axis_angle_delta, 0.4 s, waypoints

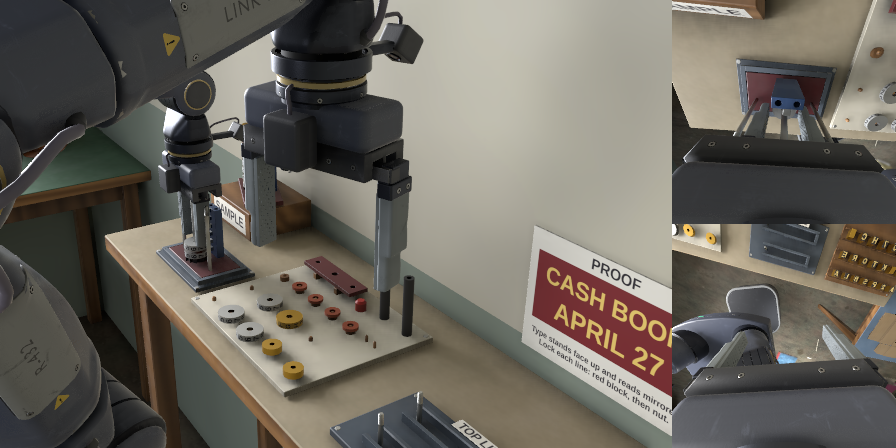R 232 -306 300, 0 0 -100, 0 -100 0, 110. L 557 210 51, 0 0 -100, -33 -95 0, 41. Camera -198 -657 567, 72 56 -41, 62 -79 0

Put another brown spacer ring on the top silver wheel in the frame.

right position: 0.0 0.0 0.0; rotation: -0.11 -0.99 -0.04 0.1
left position: 0.1 -0.5 7.8; rotation: 0.00 0.00 -1.00 5.5
